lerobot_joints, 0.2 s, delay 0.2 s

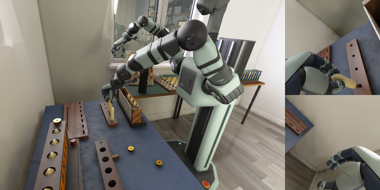R joints 168 55 39 103 70 -19 -50, 473 -350 291, 0 0 -100, 100 1 0, 33, tips 13 16 105, 20 62 106, 6 62 105, -8 33 56. L joints 135 7 35 97 8 -12 -40, 538 -5 117, 1 0 -100, -66 75 0, 12, tips 13 -27 105, 17 -53 106, 3 -50 105, -8 -34 55. Torso joints 505. Base. Camera 562 669 463, -25 -88 -41, -97 23 10
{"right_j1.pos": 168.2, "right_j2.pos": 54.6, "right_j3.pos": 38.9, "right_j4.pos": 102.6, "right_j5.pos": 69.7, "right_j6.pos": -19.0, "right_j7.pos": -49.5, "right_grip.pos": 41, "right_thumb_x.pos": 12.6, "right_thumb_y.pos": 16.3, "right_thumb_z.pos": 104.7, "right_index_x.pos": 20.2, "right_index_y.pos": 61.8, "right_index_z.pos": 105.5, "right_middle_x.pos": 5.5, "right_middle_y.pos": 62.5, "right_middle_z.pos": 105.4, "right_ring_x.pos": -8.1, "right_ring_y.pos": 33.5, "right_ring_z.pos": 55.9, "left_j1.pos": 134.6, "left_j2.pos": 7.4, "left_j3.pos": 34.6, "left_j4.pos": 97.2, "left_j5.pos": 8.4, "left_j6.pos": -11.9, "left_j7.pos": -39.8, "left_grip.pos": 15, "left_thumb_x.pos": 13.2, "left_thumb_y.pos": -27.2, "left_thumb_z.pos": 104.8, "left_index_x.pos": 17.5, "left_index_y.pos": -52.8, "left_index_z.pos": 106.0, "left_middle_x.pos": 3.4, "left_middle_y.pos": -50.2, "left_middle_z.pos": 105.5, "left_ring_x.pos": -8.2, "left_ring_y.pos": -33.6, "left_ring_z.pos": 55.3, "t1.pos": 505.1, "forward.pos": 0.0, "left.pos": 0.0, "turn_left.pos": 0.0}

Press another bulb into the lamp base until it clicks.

{"right_j1.pos": 168.2, "right_j2.pos": 54.7, "right_j3.pos": 38.9, "right_j4.pos": 102.6, "right_j5.pos": 69.7, "right_j6.pos": -19.0, "right_j7.pos": -49.5, "right_grip.pos": 41, "right_thumb_x.pos": 12.8, "right_thumb_y.pos": 15.9, "right_thumb_z.pos": 104.3, "right_index_x.pos": 19.7, "right_index_y.pos": 62.0, "right_index_z.pos": 105.5, "right_middle_x.pos": 5.1, "right_middle_y.pos": 62.5, "right_middle_z.pos": 105.3, "right_ring_x.pos": -8.1, "right_ring_y.pos": 33.5, "right_ring_z.pos": 56.2, "left_j1.pos": 136.2, "left_j2.pos": 8.0, "left_j3.pos": 35.1, "left_j4.pos": 96.9, "left_j5.pos": 7.9, "left_j6.pos": -14.4, "left_j7.pos": -40.3, "left_grip.pos": 0, "left_thumb_x.pos": 12.7, "left_thumb_y.pos": -37.1, "left_thumb_z.pos": 101.9, "left_index_x.pos": 17.2, "left_index_y.pos": -49.3, "left_index_z.pos": 105.1, "left_middle_x.pos": 3.7, "left_middle_y.pos": -45.4, "left_middle_z.pos": 103.3, "left_ring_x.pos": -8.2, "left_ring_y.pos": -33.6, "left_ring_z.pos": 55.4, "t1.pos": 505.2, "forward.pos": -0.1, "left.pos": 0.0, "turn_left.pos": 0.0}
